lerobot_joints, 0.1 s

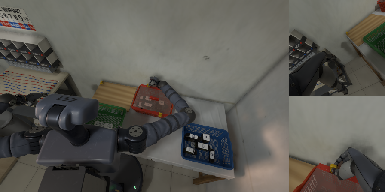R joints 70 64 -83 87 77 -26 53, 652 -322 878, 20 54 -82, 96 -26 7, 2, tips 17 33 124, 16 56 125, 6 45 63, -10 43 56, -22 42 50. L joints 52 119 -54 132 99 -43 9, 360 411 992, 0 0 -100, -98 20 0, 96, tips 15 12 123, 21 -106 124, 4 -106 125, -13 -107 122, -28 -104 102. Torso joints 640. Base. Camera -150 -250 1780, 60 -2 -80, -1 -100 2
{"right_j1.pos": 70.1, "right_j2.pos": 64.0, "right_j3.pos": -83.4, "right_j4.pos": 87.0, "right_j5.pos": 76.6, "right_j6.pos": -26.1, "right_j7.pos": 52.7, "right_grip.pos": 2, "right_thumb_x.pos": 17.2, "right_thumb_y.pos": 33.5, "right_thumb_z.pos": 123.8, "right_index_x.pos": 16.0, "right_index_y.pos": 56.3, "right_index_z.pos": 125.2, "right_middle_x.pos": 6.5, "right_middle_y.pos": 44.8, "right_middle_z.pos": 63.1, "right_ring_x.pos": -10.3, "right_ring_y.pos": 42.8, "right_ring_z.pos": 56.0, "right_little_x.pos": -22.2, "right_little_y.pos": 41.7, "right_little_z.pos": 50.5, "left_j1.pos": 52.1, "left_j2.pos": 118.7, "left_j3.pos": -54.3, "left_j4.pos": 132.2, "left_j5.pos": 98.6, "left_j6.pos": -42.7, "left_j7.pos": 8.7, "left_grip.pos": 100, "left_thumb_x.pos": 15.0, "left_thumb_y.pos": 12.0, "left_thumb_z.pos": 123.1, "left_index_x.pos": 21.1, "left_index_y.pos": -105.7, "left_index_z.pos": 124.2, "left_middle_x.pos": 4.0, "left_middle_y.pos": -106.2, "left_middle_z.pos": 125.3, "left_ring_x.pos": -12.5, "left_ring_y.pos": -106.9, "left_ring_z.pos": 121.5, "left_little_x.pos": -28.1, "left_little_y.pos": -104.4, "left_little_z.pos": 102.2, "t1.pos": 640.5, "forward.pos": 0.0, "left.pos": 0.0, "turn_left.pos": 0.0}

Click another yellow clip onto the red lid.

{"right_j1.pos": 69.9, "right_j2.pos": 64.0, "right_j3.pos": -83.4, "right_j4.pos": 86.9, "right_j5.pos": 76.6, "right_j6.pos": -26.0, "right_j7.pos": 52.6, "right_grip.pos": 0, "right_thumb_x.pos": 17.2, "right_thumb_y.pos": 46.5, "right_thumb_z.pos": 119.8, "right_index_x.pos": 19.0, "right_index_y.pos": 41.3, "right_index_z.pos": 119.4, "right_middle_x.pos": 6.4, "right_middle_y.pos": 44.8, "right_middle_z.pos": 63.0, "right_ring_x.pos": -10.6, "right_ring_y.pos": 42.2, "right_ring_z.pos": 55.6, "right_little_x.pos": -21.9, "right_little_y.pos": 41.7, "right_little_z.pos": 50.3, "left_j1.pos": 52.1, "left_j2.pos": 118.7, "left_j3.pos": -54.3, "left_j4.pos": 132.2, "left_j5.pos": 98.6, "left_j6.pos": -42.7, "left_j7.pos": 8.8, "left_grip.pos": 100, "left_thumb_x.pos": 15.0, "left_thumb_y.pos": 12.0, "left_thumb_z.pos": 123.1, "left_index_x.pos": 21.1, "left_index_y.pos": -105.6, "left_index_z.pos": 124.2, "left_middle_x.pos": 4.0, "left_middle_y.pos": -106.2, "left_middle_z.pos": 125.3, "left_ring_x.pos": -12.6, "left_ring_y.pos": -106.9, "left_ring_z.pos": 121.5, "left_little_x.pos": -28.2, "left_little_y.pos": -104.4, "left_little_z.pos": 102.2, "t1.pos": 640.5, "forward.pos": 0.0, "left.pos": 0.0, "turn_left.pos": 0.0}
